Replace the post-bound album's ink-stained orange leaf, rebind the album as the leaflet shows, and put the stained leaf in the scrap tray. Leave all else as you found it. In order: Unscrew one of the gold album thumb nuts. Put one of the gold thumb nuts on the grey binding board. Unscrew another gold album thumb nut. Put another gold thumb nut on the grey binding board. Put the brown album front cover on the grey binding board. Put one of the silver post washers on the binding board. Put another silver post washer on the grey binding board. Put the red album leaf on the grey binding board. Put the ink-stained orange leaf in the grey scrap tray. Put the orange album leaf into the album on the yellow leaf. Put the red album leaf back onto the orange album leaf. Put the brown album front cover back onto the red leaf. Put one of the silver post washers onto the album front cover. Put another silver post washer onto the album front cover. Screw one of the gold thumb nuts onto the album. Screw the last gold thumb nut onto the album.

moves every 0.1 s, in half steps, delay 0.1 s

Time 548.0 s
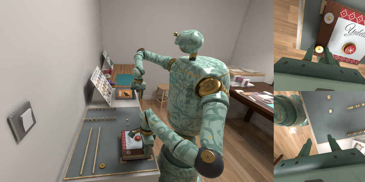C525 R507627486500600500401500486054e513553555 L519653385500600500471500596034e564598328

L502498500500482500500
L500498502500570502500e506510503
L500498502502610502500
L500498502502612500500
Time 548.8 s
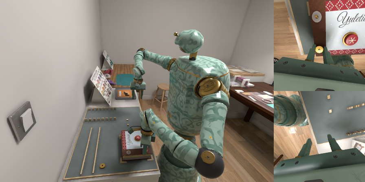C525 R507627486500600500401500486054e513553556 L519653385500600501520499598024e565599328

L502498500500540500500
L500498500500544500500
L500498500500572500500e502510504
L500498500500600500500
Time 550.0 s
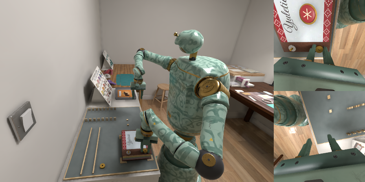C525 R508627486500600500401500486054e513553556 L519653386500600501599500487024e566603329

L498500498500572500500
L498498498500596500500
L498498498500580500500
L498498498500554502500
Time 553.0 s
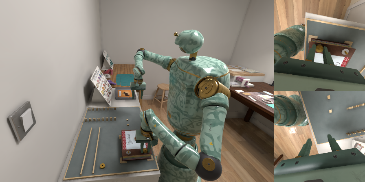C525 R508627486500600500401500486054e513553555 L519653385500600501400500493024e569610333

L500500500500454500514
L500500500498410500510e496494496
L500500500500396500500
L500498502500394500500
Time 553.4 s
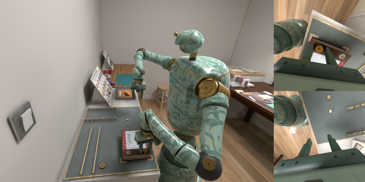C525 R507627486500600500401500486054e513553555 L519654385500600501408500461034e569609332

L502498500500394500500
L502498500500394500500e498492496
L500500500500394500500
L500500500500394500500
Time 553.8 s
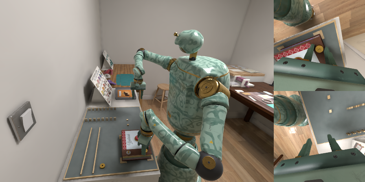C525 R507627486500600500401500486054e513553555 L519653385500600501466501406034e568607331

L500498500500394500500
L502498502500394500500
L502498500498394500500e496494498
L500500500500394498500
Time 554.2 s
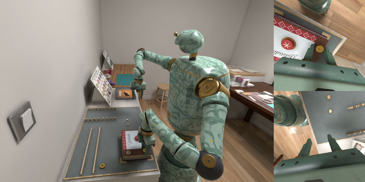C525 R507627486500600500401500486054e513553556 L519653385500600501544501410034e567604330

L500500500500396500500
L500500500500394500500
L502498500500394500500
L502498500500402500500e498496498
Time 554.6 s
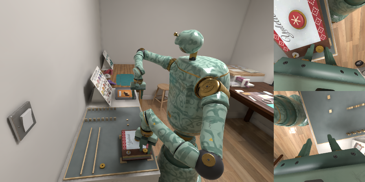C525 R507627486500600500401500486054e513553555 L519654385500600501595500470034e566602329

L500498500500440500500
L500500502500480500500
hold
L502500500
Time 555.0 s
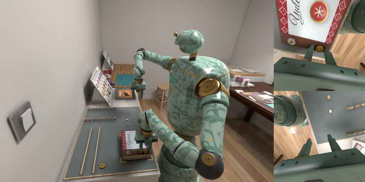C525 R507627486500600500401500486054e513553556 L519653385500600501598500517034e566602329

L502500500500508500466
L500498500500550500500
L500498500500594500500
L500500500500614500500
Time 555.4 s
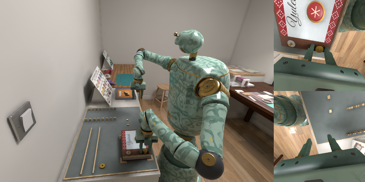C525 R507627486500600500401500486054e513553556 L519653385500600501600500501034e566602329

L502500500500618500500e505514507
L502500500500618500500
L500500500500618500500
L500500500500616500500
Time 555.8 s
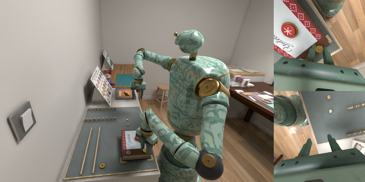C525 R508627486500600500401500486054e513553556 L519653385500600501564501423024e567604330

L500500500500490500500
hold
hold
hold
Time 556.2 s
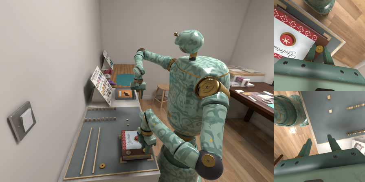C525 R508627486500600500401500486054e513553556 L519653385500600501550500413025e566604330

hold
hold
L502500500500520500500
L502500500500540500500
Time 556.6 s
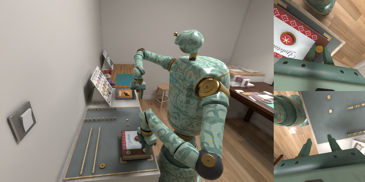C525 R508627486500600500401500486054e513553556 L519653385500600501550500413025e566604330

L502500500500548500500e504510504
L502500500500550500500
L502500500502548500500
L500500500500544500500
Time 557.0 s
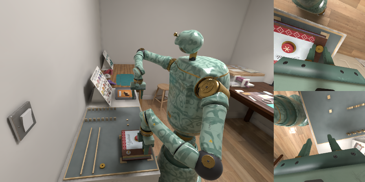C525 R507627486500600500401500486054e513553556 L519654385500600500519500402025e567605330

L500498500500528500500
L500498500500510500500
hold
hold
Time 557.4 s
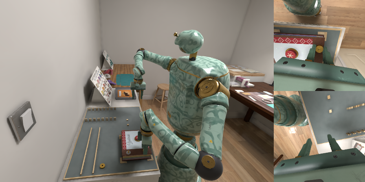C525 R507627486500600500401500486054e513553556 L519654385501600501497501400024e567606330

L500498500500500500514
hold
hold
hold
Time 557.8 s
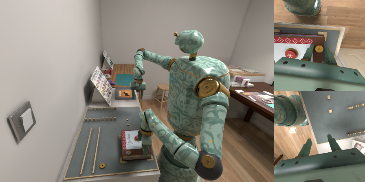C525 R507627486500600500401500486054e513553556 L519653385501600501497501400038e567606330

L502492500
L502478500
L498470498500494500500
L492470497500486500500
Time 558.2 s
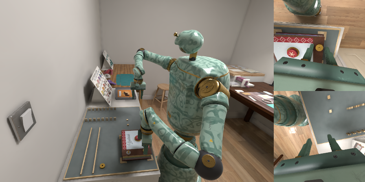C525 R507627486500600500401500486054e513553556 L519650385500600501498501400038e566604330

L475480493500464500500
L454492485500434500500
L439498481500410500500e471496511
L431498480500398500500e468496516
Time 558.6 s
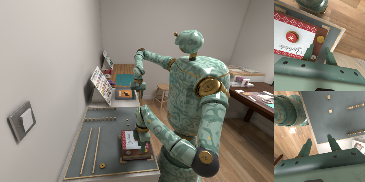C525 R508627486500600500401500486054e513553556 L511647383500600501535501406038e562601330

L429498480498396502500e466492516
L429500478498396502500e464490516
L429500478500394500500e464490518
L429498478500394502500e462490521
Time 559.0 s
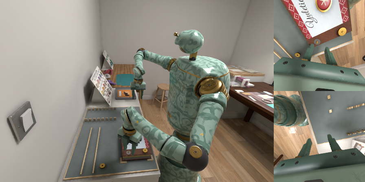C525 R508627486500600500401500486054e513553555 L496647378501600501591500459038e554599333

L429498478498394502500
L431500478498394500500
L429500476498396502500
L429500478498396502500
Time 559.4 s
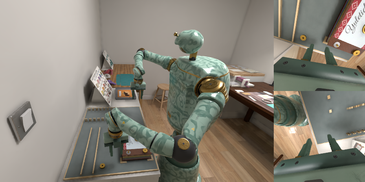C525 R507627486500600500401500486054e513553555 L480647373501600500592499538038e545596338

L435502479500402502500
L444508483500416502500
L460516489498442502500
L481526494498472502500
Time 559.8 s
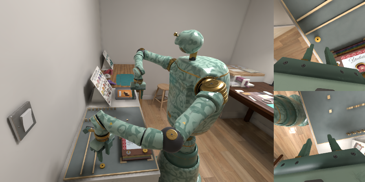C525 R507627486500600500401500486054e513553555 L466648369501600501547499588038e536594346

L496526498500490502500
hold
hold
hold
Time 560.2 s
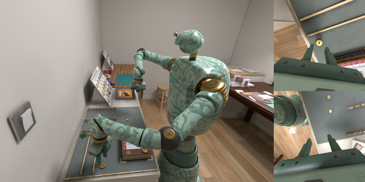C525 R507627486500600500401500486054e513553555 L465652369500600501540500592038e535595348

hold
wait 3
L500514500
L500530500
L498542500
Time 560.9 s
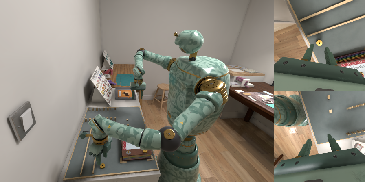C525 R507627486500600500401500486054e513553556 L465654369500600500540500592038e535596349

L498546498
L500534500
L502520502
L502508500498500500500
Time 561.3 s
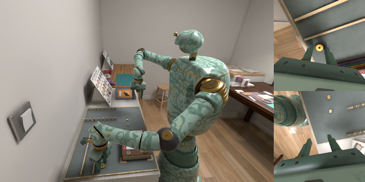C525 R507627486500600500401500486054e513553556 L464663369500600501540499592038e535599351

hold
hold
L500498500500500500462
hold
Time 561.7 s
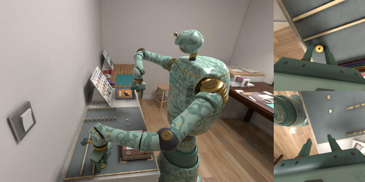C525 R507627486500600500401500486054e513553556 L465664369500600500540500592038e535600352

hold
hold
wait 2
L500486500
L502470500500496500500
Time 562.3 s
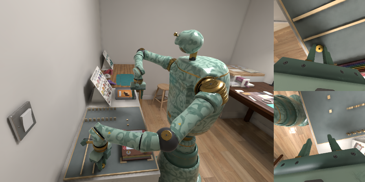C525 R507627486500600500401500486054e513553556 L464664369500600500540500592023e535600352

L512460503500480500500
L527456507500460500500
L542458511500436500500
L554460516502414500500
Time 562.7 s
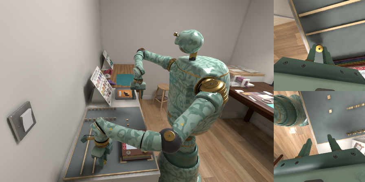C525 R507627486500600500401500486054e513553556 L467656370499600500525501597023e537597347

L560462517502404500500
L562462517502400498500
L563464519502400498500
L563464519502400498500
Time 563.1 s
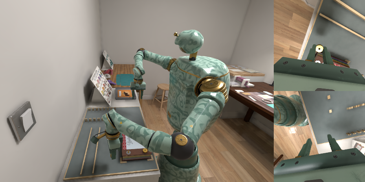C525 R507627486500600500401500486054e513553556 L479647373499600500457500590023e544593337

L560464517502402498500
L556470515502408498500
L542498513502432498500
L527528509500458500500
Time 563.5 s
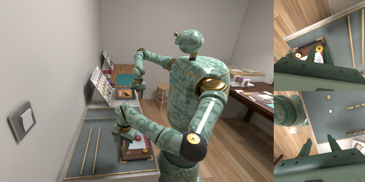C525 R508627486500600500401500486054e513553556 L492640376499600500408499539023e550585330

L514538502500480500500
L504530500
L502516500
L500504502500500500500
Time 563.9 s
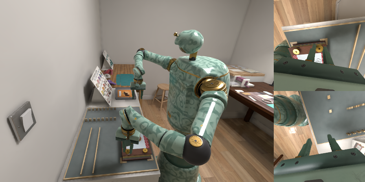C525 R507627486500600500401500486054e513553556 L496647377500600500402500520023e552588330

hold
hold
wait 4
L502500504
L503500508
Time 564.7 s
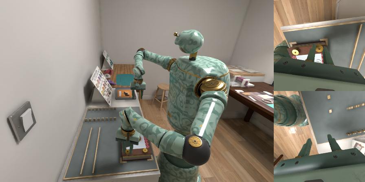C525 R507627486500600500401500486054e513553556 L496647377500600500402500520023e551588330

L503500510
L503500512
L503502512
L501502512
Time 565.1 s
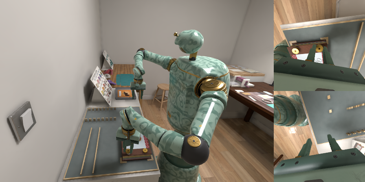C525 R507627486500600500401500486054e513553556 L496648379500600500402500520023e551588330

L501500512
L503500510
L503502506
L502506504
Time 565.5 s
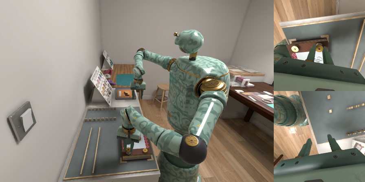C525 R507627486500600500401500486054e513553556 L497648382500600500402500520023e550589331

L500508502e502512504
L500510500
L502510498
L502510500
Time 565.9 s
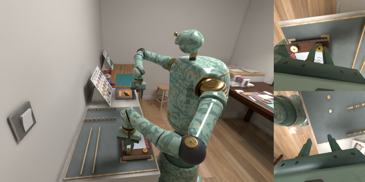C525 R507627486500600500401500486054e513553556 L497650382500600500402500520023e550591332

L500508500
L500504500
hold
hold
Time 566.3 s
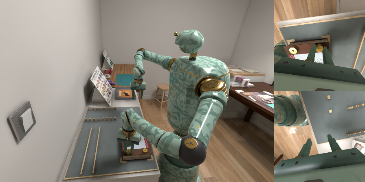C525 R508627486500600500401500486054e513553555 L497652382500600500402500520023e550591332

L500502500500548500500
L500502500500596500500
L500502500500612500500
L500502500500614500500
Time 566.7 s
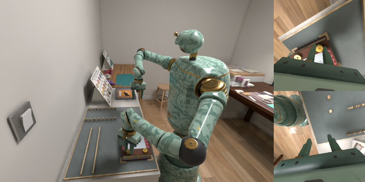C525 R508627486500600500401500486054e513553555 L497652382500600500421500561023e550592332

L500502500500616500500
L500502500500614500500
L500502500500614500500
L500502500500616500500e505518505
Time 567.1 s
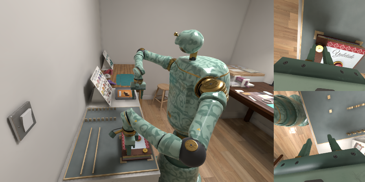C525 R508627486500600500401500486054e513553555 L497652382500600500496500600023e551594333

L500502500500616500500
L500502500500614500500
L500502500500614500500
L500502500500614500500
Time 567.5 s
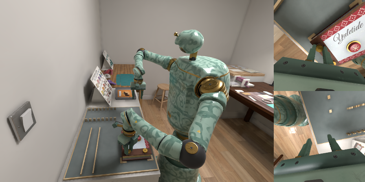C525 R508627486500600500401500486054e513553555 L497652382500600500574500567023e552597334

L500502500500616500500
L500502500498616500500
L500502500498616500500e503518508
L500502500500614500500
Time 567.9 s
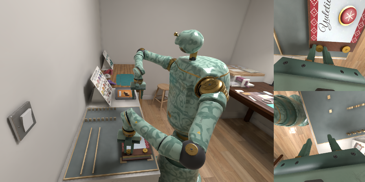C525 R508627486500600500401500486054e513553556 L497652382500600500599500487023e552599334

L500502500500614500500
L500502500500616500500
L500502500500616498500
L500502500500614498500e503518510
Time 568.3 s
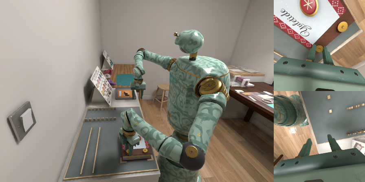C525 R508627486500600500401500486054e513553556 L497652382500600500554501416023e553602335

L500502500500614500500
L500502500500614500500
L500502500500616500500
L500502500500616500500
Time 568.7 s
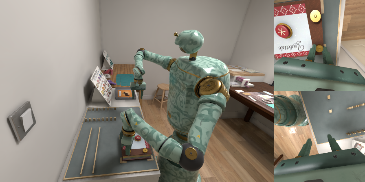C525 R508627486500600500401500486054e513553556 L497652382500600500470500404023e554604337

L500502500500616500500e505518509
L500502500500606500500
L500502500500566500500
L500502500500524500500
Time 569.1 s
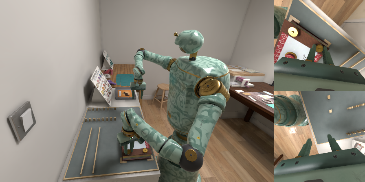C525 R508627486500600500401500486054e513553556 L497652382500600500411500454023e555607338

hold
hold
L500500500
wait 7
L500500500500452500514
L500502500500402500511
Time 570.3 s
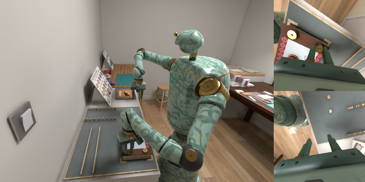C525 R508627486500600500401500486054e513553556 L497652382500600500409500458023e555608339

L500502500500386500500
L502500500500384500500
L502498500500384502500e499492494
L502498500500384502500
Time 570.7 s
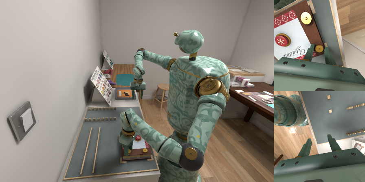C525 R507627486500600500401500486054e513553556 L497652382500600500467500406034e554604337

L500500502500386500500
L500498502500384500500
L502498500500384500500
L502498500500386500500
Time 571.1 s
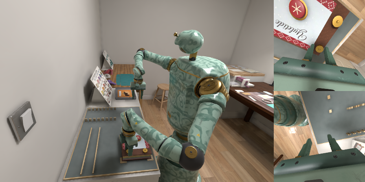C525 R507627486500600500401500486054e513553556 L497652382500600500552500415034e553602336

L500500500500386500500e498494498
L500500500500384500500
L500500500500384500500
L500498500500384500500
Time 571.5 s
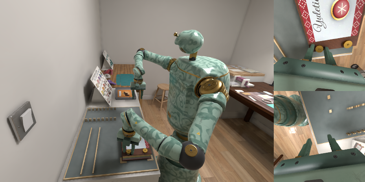C525 R507627486500600500401500486054e513553556 L497652382500600500599500486034e552600335

L502498500500384500500
L502500500500386500500
L500498500500384502500e500494498
L500498500500384500500
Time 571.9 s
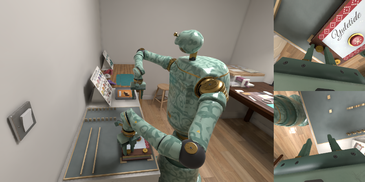C525 R507627486500600500401500486054e513553556 L497652382500600500574500568034e552597334

L502500502500384500500
L502500500500384500500
L500498500500386500500
L500498500500386502500
